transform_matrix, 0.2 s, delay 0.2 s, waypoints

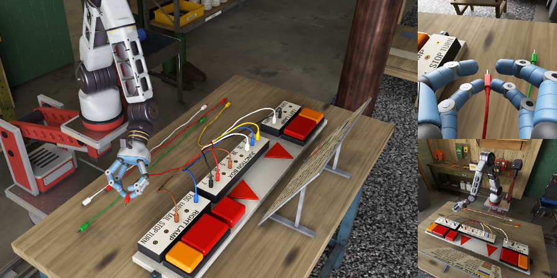R 752 -339 945, 34 -76 -55, -94 -34 -11, 20, tips 18 -18 131, 18 18 131, -18 11 144, -18 -11 144. Base. Camera 1449 -960 1807, -45 67 -60, 83 56 1
matrix: 0.099 -0.935 0.340 0.752 -0.551 -0.336 -0.764 -0.339 0.829 -0.112 -0.548 0.945; gripper: 0.020; thumb: 0.018 -0.018 0.131; index: 0.018 0.018 0.131; middle: -0.018 0.011 0.144; ring: -0.018 -0.011 0.144
base: 0.000 0.000 0.000

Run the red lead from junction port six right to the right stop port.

matrix: 0.477 -0.680 0.557 0.784 -0.551 -0.725 -0.413 -0.346 0.685 -0.110 -0.720 1.006; index: 0.018 0.018 0.130; middle: -0.018 -0.007 0.135; ring: -0.018 0.007 0.135
base: 0.000 0.001 0.001
